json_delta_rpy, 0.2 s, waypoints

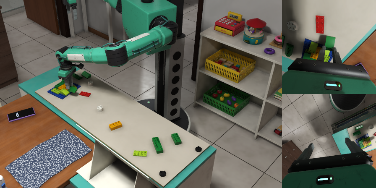R 404 -374 324, -1 0 -100, 0 100 0, 110. L 618 53 90, -1 1 -100, 81 59 0, 24. Base. Camera 1081 1679 1224, -40 -70 -59, -86 51 -1

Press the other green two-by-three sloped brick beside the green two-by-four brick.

{"right": {"position": {"x": 0.0, "y": -0.1, "z": -0.1}}, "left": {"position": {"x": 36.6, "y": -51.0, "z": -0.1}, "rotation": {"roll": -0.2, "pitch": -0.4, "yaw": -6.0}, "grip": 0.00}}
